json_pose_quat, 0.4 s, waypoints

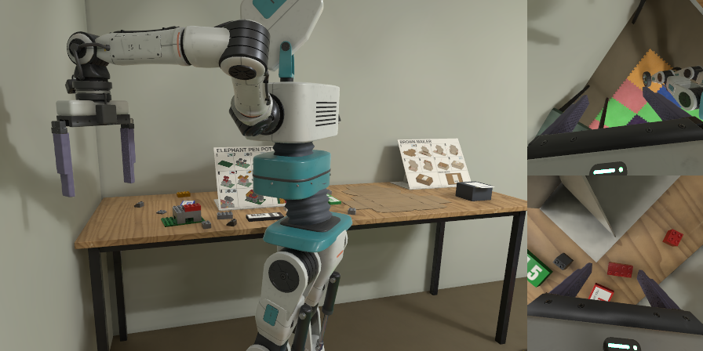R 378 -634 829, 1 14 -99, 99 -14 -1, 107. L 186 597 1091, 0 0 -100, 0 -100 0, 128. Base. Camera -468 1055 1257, 50 -84 -20, -86 -51 1
{"right": {"position": [0.378, -0.634, 0.829], "rotation": [0.048, -0.754, -0.653, -0.051], "gripper": 0.107}, "left": {"position": [0.186, 0.597, 1.091], "rotation": [0.000, 1.000, 0.000, 0.000], "gripper": 0.128}, "base": [0.000, 0.000, 0.000]}

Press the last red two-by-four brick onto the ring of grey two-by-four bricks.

{"right": {"position": [0.379, -0.634, 0.819], "rotation": [0.047, -0.754, -0.653, -0.050]}}
